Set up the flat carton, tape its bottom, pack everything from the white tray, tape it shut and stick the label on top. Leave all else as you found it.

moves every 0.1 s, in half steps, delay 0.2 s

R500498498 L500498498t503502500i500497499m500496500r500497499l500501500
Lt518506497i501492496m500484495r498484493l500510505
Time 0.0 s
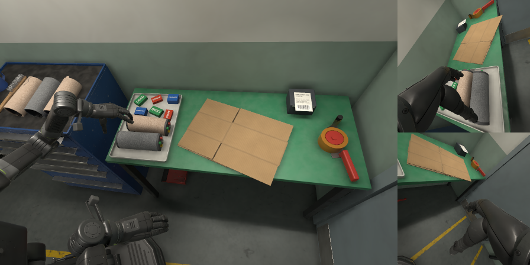C558 R433693282500600500591500540096t515488623i521606624m504606625r487607622l472604602e441639198 L392683380500600500408500460096t515512623i521394624m504394625r487393622l472396602e310684363

Li502493497m500483495r497484493l497514506
L499496496t516504498i503493497m501484494r497485492l496515506
Lt512501498i502493497m501484492r498485491l497515504
Lt511501498i501493497m500485491r499486490l498515503
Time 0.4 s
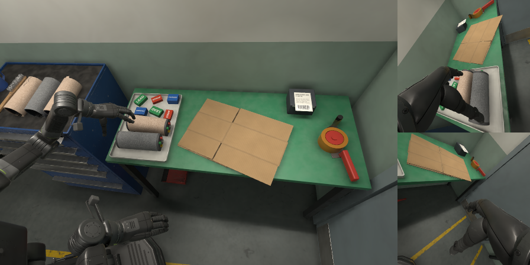C558 R434693282500600500591500540096t515488623i521606624m504606625r487607622l472604602e441639198 L392683380500600500408500460096t531517621i522390623m504378621r485378615l470407607e310684363

Lt515500496i501494496m500487492r499489492l499515502
Lt515500496i501494496m500491495r499492494l502515501
Lt515499495i501494496m500494497l504514500
Lt513499495i500493496m500495497r500498498l505513499
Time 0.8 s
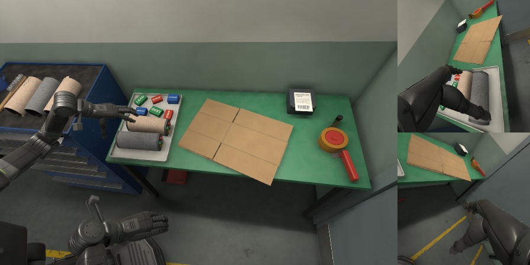C558 R434693282500600500591500540096t515488623i521606624m504606625r487607622l472604602e441639198 L392683380500600500408500460096t547518618i524384620m504361612r484363605l467425611e310684363

Lt514498495m500495497l505513498
Lt511499496i500494496m500495497l505513497
Lt511499495i501494496m500496497l505512496
Lt514498493i501494496m500496497l505512495
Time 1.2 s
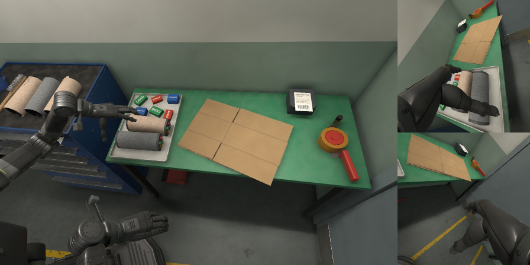C558 R434693282500600500591500540096t515488623i521606624m504606625r487607622l472604602e441639198 L392683380500600500408500460096t565516612i524377616m504354608r483360602l473442610e310684363

Lt515497491m500496496l505512494
Lt515496490i501494495m500496496l505511493
L499496496t514496489i500494495m500498498l504511492
Lt513496489l504509493
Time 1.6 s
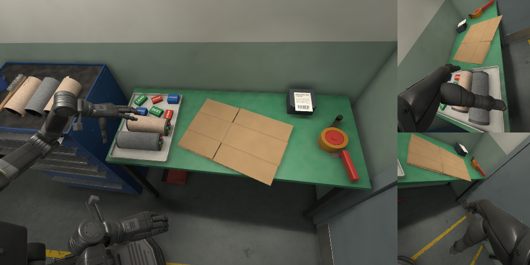C558 R434693282500600500591500540096t515488623i521606624m504606625r487607622l472604602e441639198 L392683380500600500408500460096t581514602i525372612m504348603r483359602l479458604e310684363

Lt511496491i500494495l503506494
L497496496t509496491i501495495l501504495
Lt510495490i501495495
Lt510495489i501495495l500502496
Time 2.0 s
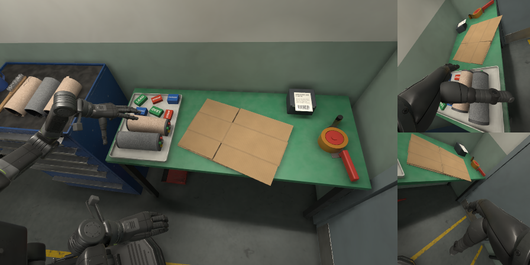C558 R434693282500600500591500540096t515488623i521606624m504606625r487607622l472604602e441639198 L392683380500600500408500460096t597509589i525366608m504347602r483359602l484469595e310683363

R499496496 L500494498t508496490l501501496
R499484496e498482500 L500484498t509494487i501495495l501501496e487476507
R499468496e496458499 L499466496t509493486i500495494l500501496e478448510
R498454498e492442500 L497454496t508493485i500495494l502500497e472428512
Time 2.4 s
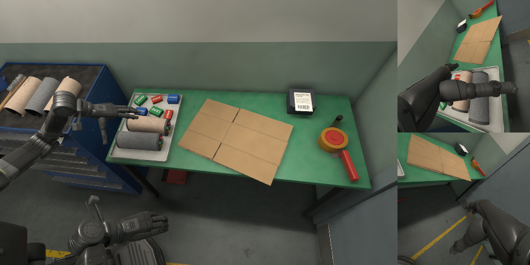C558 R433692282500600500591500540096t515488623i521606624m504606625r487607622l472604602e441639198 L391682380500600500408500460096t608503577i526362604m504347602r483359602l485471589e310683363

R498454498e492444500 L497454496t507493485i500495494l503499497e473426509
R500466498e494456501 L500466498t506493485i501495494l503499497e475438509
Re498476500 Lt505493486i501495494e480456510
Lt504492485l503498498
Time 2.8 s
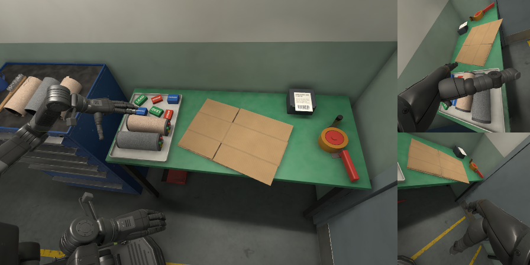C558 R433684282500600500591500540096t515488623i521606624m504606625r487607622l472604602e440630198 L391674380500600500408500460096t618494558i526359600m504347602r483359602l485473585e306671365

R500498498 Lt503494489i500498498l503498498
Ll502498498
Li500501501l502498498
Li500502502l502498497
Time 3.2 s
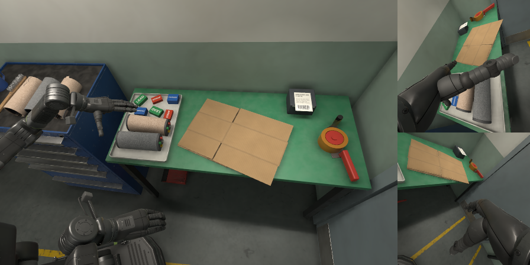C558 R434683282500600500591500540096t515488623i521606624m504606625r487607622l472604602e440627198 L392673380500600500408500460096t623486541i527355596m504347602r483359602l486473581e303666366

Li500502502l502498497
R496500501502500502500 Ll502498497
R491508504503500507500 Ll502498497
R483516509507500513500 Ll502498497
R476522515510498519500 Ll501498497
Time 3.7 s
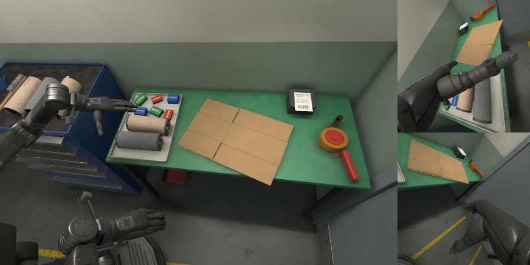C558 R433683282499600501591501540096t515488623i521606624m504606625r487607622l472604602e440627198 L391673380500600500408500460096t623485540i527357598m504347602r483359602l487472576e303666366

R469528520513498524500e500524498 Ll501498497
R462532524514500530500e498526502 Ll501498497
R453534529517502535500e498530502 Ll501498497
R445536533522502543500e496546499 Ll501498497
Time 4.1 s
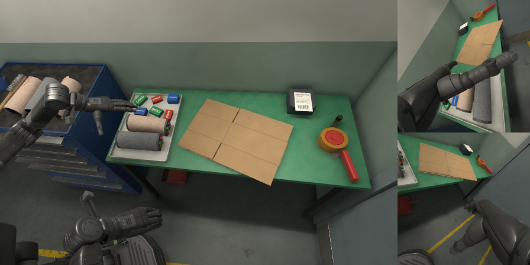C558 R428689286485599507590511542096t515488623i521606624m504606625r487607622l472604602e440631197 L391673380500600500408500460096t623485540i527357598m504347602r483359602l487471571e303666366

R440534538525504548500e495550495 Ll500498497
R436530541527508554500e493554493 Ll500498497
R433526543529510558500e491558494 Ll500498497
R434518547532514561500e487564494 Ll500498497
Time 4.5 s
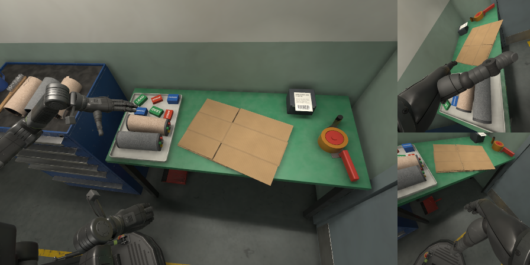C558 R416695294457588522585531543096t515488623i521606624m504606625r487607622l472604602e439639197 L391673380500600500408500460096t623485540i527357598m504347602r483359602l487469567e303666366

R440510548535518565500e484568489 Ll500498497
R446500549536524571500e479570488 Ll500498497
R460494546538528572500e475572484 Ll500498497
R476488543539534576500e470574483 Ll499498497
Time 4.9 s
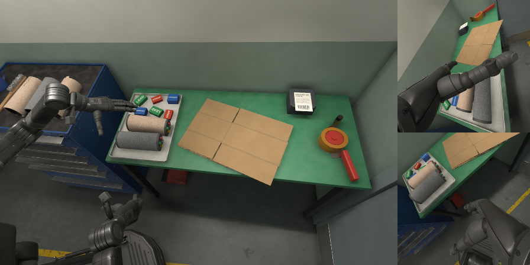C558 R402698305429556543571555544096t515488623i521606624m504606625r487607622l472604602e437651196 L391673380500600500408500460096t623485540i527357598m504347602r483359602l486467563e303666366

R496482542539540578500e466574482 Ll499498497
R518470539540546580500e465570486
R540452541542550584500e464564493 Ll499498498
R568440538545556587500e465556500 Ll499498498
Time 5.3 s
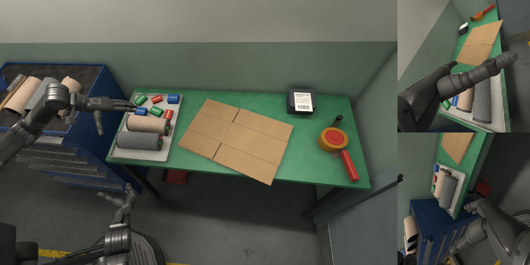C558 R398693315428501569547574548096t515488623i521606624m504606625r487607622l472604602e431665193 L391673380500600500408500460096t623485540i527357598m504347602r483359602l485464559e303665366

R595440529545560589500e465550507 Ll499498498
R620448512546562593500e465548509 Ll499498498
R653452493550566602500e466544515 Ll499498498
R679448478559568619500e470534524
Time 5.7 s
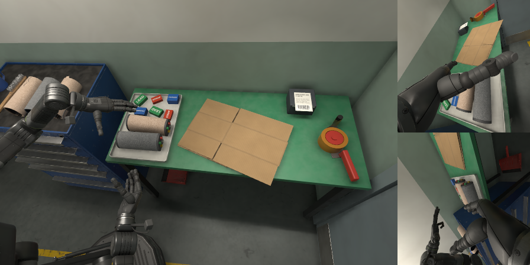C558 R414680322474447580520578559096t515488623i521606624m504606625r487607622l472604602e424676192 L391673380500600500408500460096t623485540i527357598m504347602r483359602l484462556e303665366

R693448463569564629500e476522535
R686462448580558631500e482516542
R669488435587554626500e485512541
R645514426590552617500e485510541
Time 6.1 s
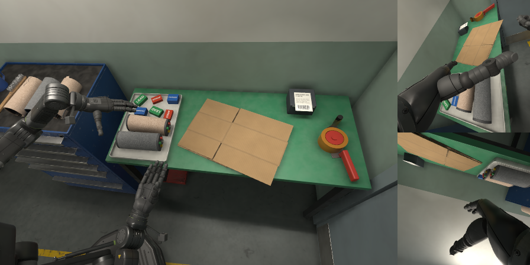C558 R453670316558433546495553585096t515488623i521606624m504606625r487607622l472604602e419683196 L391673380500600500408500460096t623485540i527357598m504347602r483359602l483460555e303665366

R621540420592554611500e483510540
R594560419593556604500e483508538
R567574424592558597500e483508538
R540582433588560589500e483506538
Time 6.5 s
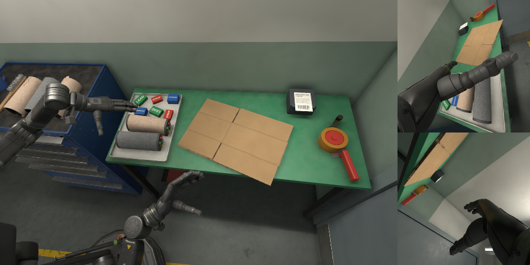C558 R482677299599490488511493599096t515488623i521606624m504606625r487607622l472604602e416685204 L391673380500600500408500460096t623485540i527357598m504347602r483359602l483460555e303666366

R515588442580562580500e482504536
R497586452575562573500e484502532
R482580461568562567500e485502529
R474572468560560558500e487502527
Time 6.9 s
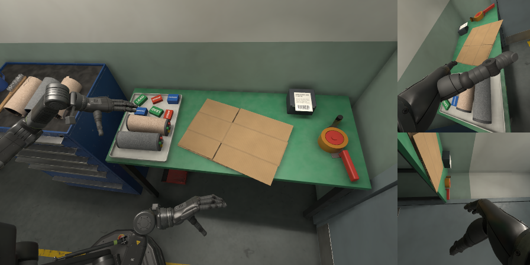C558 R489698285573559466562463569096t515488623i521606624m504606625r487607622l472604602e412687211 L391673380500600500408500460096t623485540i527357598m504347602r483359602l483460555e303666366

R471558477550556549500e488502525
R474544483542550541500e490500520
R479534488539544531500e493500518
R486526490533540524500e494498513
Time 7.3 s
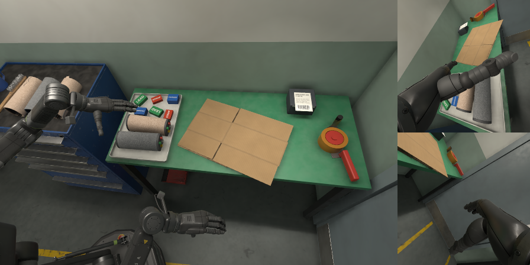C558 R482713280530592476594475523096t515488623i521606624m504606625r487607622l472604602e409687215 L391673380500600500408500460096t623485540i527357598m504347602r483359602l483460555e303665366

R488520492526534519500e496500511
R491514494521530516500e496500511
R493510495517524513500e497500507
R495506497514518508500e497498505
